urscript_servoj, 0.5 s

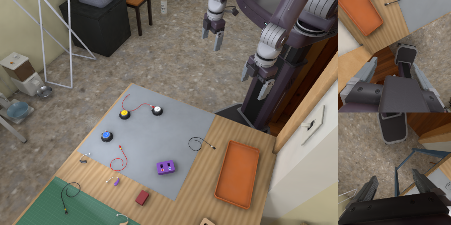R joints -27 29 14 121 0 17 27, 345 -43 200, 0 0 -100, 0 100 0, 94. L joints 17 19 26 116 0 20 -17, 356 279 211, 0 0 -100, 0 -100 0, 94. Torso joints 907. Base. Camera 891 693 845, -25 -55 -80, -91 42 -1
servoj([-0.4692, 0.5021, 0.2373, 2.1060, 0.0005, 0.2967, 0.4690]) # right
rq_move(0) # right
servoj([0.2925, 0.3233, 0.4557, 2.0194, 0.0002, 0.3432, -0.2932]) # left
rq_move(0) # left
set_torso([0.907])
set_base([0.000, 0.000, 0.0000])

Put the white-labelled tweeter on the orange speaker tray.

servoj([-0.4741, 0.5051, 0.2355, 2.1017, -0.0020, 0.3012, 0.4759]) # right
servoj([0.2979, 0.3272, 0.4551, 2.0156, 0.0030, 0.3452, -0.3007]) # left
set_base([0.122, -0.062, 0.2788])
